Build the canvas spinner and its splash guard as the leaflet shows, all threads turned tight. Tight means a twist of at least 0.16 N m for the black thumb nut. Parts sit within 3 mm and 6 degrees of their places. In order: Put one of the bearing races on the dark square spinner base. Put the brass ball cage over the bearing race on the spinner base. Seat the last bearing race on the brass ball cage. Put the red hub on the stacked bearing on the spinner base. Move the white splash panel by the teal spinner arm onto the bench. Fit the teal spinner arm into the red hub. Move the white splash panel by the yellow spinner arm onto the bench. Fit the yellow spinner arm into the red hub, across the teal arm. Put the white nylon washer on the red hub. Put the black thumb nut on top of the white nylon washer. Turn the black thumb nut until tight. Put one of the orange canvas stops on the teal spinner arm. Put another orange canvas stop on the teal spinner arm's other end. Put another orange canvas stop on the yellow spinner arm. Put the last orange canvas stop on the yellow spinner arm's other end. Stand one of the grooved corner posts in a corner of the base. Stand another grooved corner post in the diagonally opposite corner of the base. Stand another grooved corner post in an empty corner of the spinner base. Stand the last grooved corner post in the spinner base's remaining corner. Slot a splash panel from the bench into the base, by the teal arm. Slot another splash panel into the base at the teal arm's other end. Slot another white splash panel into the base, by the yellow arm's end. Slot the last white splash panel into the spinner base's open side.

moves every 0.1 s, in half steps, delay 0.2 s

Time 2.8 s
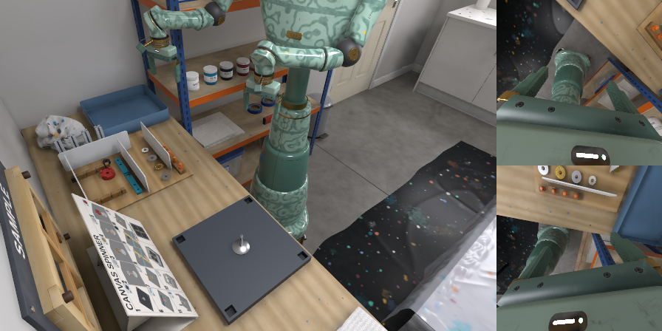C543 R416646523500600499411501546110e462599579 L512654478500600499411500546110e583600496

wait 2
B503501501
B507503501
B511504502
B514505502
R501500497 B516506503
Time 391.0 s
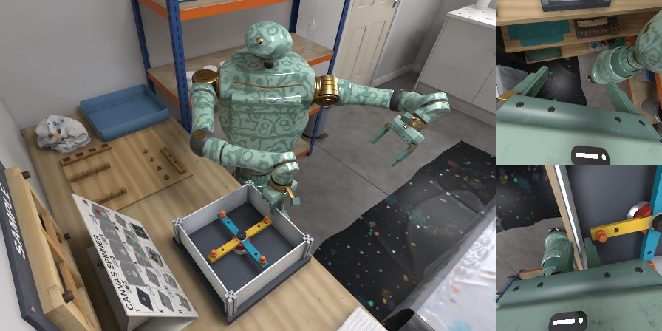C543 R528705406500600500421500438021e464659439 L620668446446583484472500596110e656656518

hold
hold
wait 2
R498490504500500500538
R496480505
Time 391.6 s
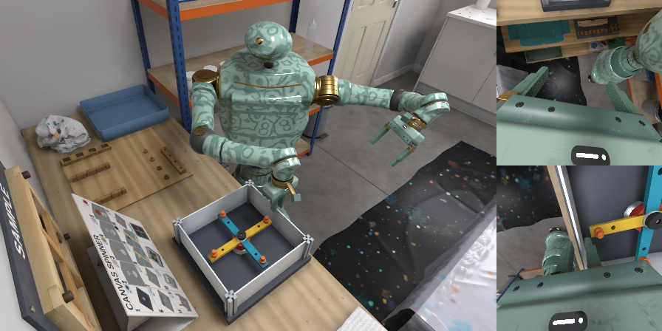C543 R528701406500600500421500438021e464656438 L620668446446583484472500596110e656656518

R492468510
R488458521
R478450535
R468446546
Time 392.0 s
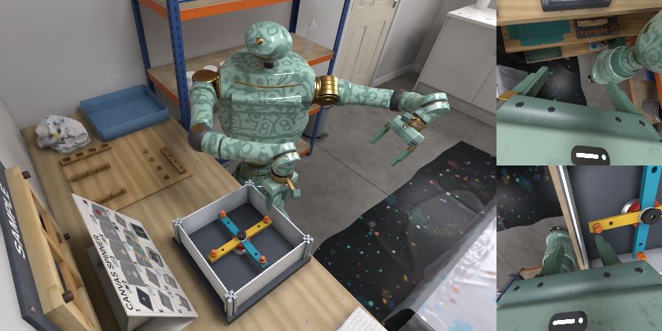C543 R527696408500600500421500438059e463653438 L620668446446583484472500596110e656656518

R462442555
R462442558
R466446553e458458507
R472456544
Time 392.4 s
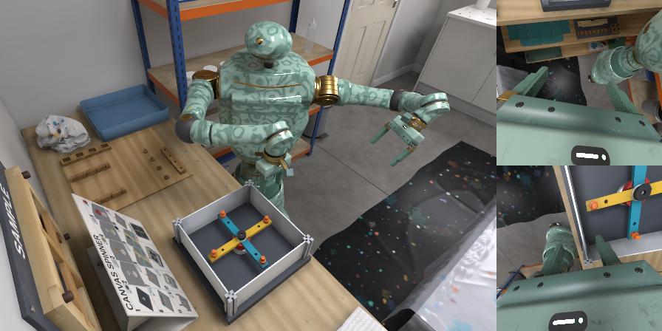C543 R521685418500600499421500438059e454644438 L620668446446583484472500596110e656656518

R479466534
R485476525
R490486514
hold
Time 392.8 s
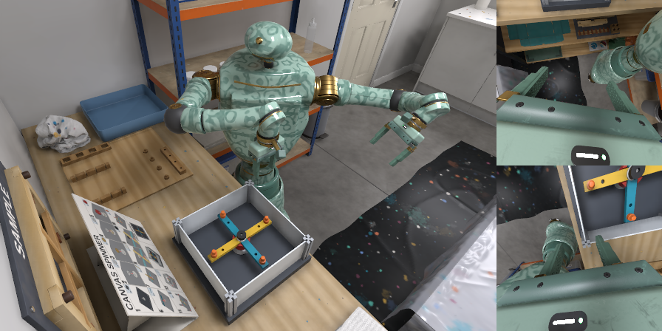C543 R516676426500600500421500438059e446636439 L620668446446583484472500596110e656656518

hold
hold
hold
hold
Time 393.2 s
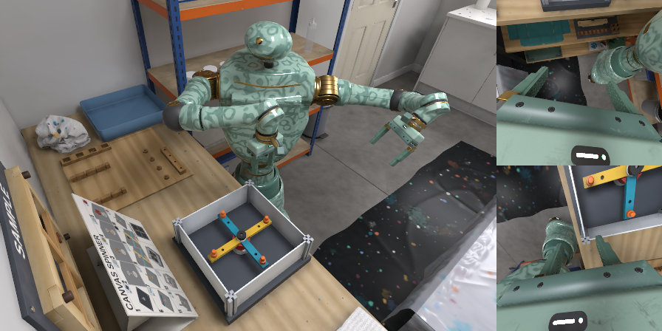C543 R515675427500600500421500438059e445635440 L620668446446583484472500596110e656656518

hold
hold
hold
hold
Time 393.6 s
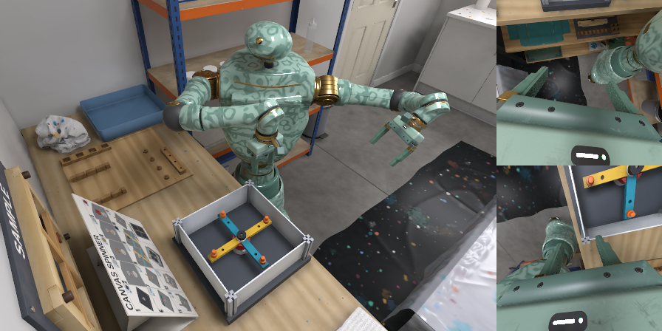C543 R515675427500600500421500438059e445635440 L620668446446583484472500596110e656656518

hold
hold
hold
hold
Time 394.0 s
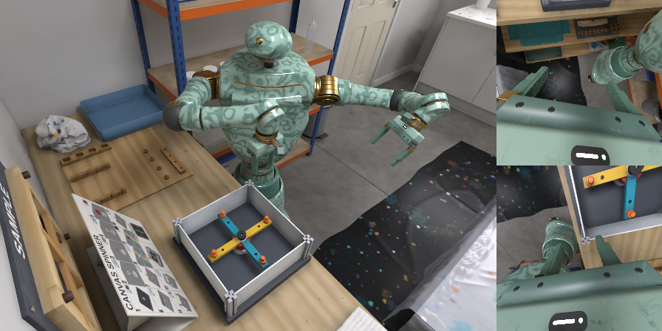C543 R515675427500600500421500438059e445635440 L620668446446583484472500596110e656656518

done
